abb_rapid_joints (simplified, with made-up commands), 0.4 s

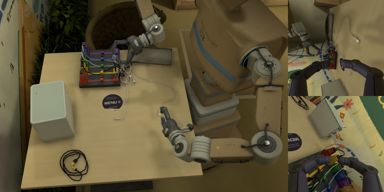R joints 98 27 -128 127 29 -90 128, 512 -144 183, 95 5 -29, 27 -57 78, 14, tips 0 -19 128, 0 11 128. L joints 79 63 -93 95 -31 48 49, 400 195 130, -2 -93 -37, 1 37 -93, 22, tips 0 20 130, 0 -19 131. Torso joints 399. Base. Camera 685 730 1124, -20 -53 -82, -94 34 1
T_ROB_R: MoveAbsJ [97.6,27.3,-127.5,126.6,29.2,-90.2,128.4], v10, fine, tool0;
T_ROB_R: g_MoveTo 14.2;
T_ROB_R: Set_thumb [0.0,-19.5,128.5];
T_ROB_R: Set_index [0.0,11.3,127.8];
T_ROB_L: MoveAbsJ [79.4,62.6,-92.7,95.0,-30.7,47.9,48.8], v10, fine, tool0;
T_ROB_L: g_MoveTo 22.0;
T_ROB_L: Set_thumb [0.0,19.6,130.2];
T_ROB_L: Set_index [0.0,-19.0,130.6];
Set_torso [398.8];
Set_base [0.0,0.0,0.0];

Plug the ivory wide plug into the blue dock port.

T_ROB_R: MoveAbsJ [97.5,24.1,-125.8,124.8,18.9,-79.0,111.3], v200, fine, tool0;
T_ROB_R: g_MoveTo 3.7;
T_ROB_R: Set_thumb [0.0,-12.1,127.1];
T_ROB_R: Set_index [0.0,3.6,125.3];
T_ROB_L: g_MoveTo 22.2;
T_ROB_L: Set_thumb [0.0,20.2,130.3];
T_ROB_L: Set_index [0.0,-19.4,131.0];
Set_base [0.0,-0.1,0.0];
